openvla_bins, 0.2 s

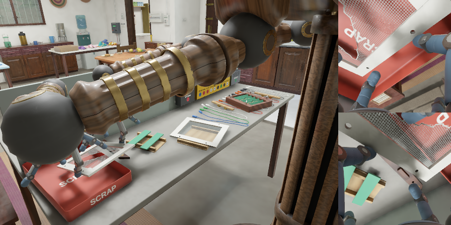R -247 111 1003, 4 91 42, -75 -25 61, 90, tips 0 -55 179, 146 0 157, 0 55 179, -146 0 158. L -358 195 815, 1 92 39, 74 25 -62, 90, tips 0 55 179, 146 0 157, 0 -55 179, -143 0 160. Base. Camera 1397, -3 -92 -39

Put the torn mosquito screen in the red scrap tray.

128 128 128 128 128 128 118 128 128 127 128 128 128 128 128 128 128 128 128 128 128 128 128 128 128 115 128 128 128 128 128 128 128 128 128 128 128 128 128 131 128
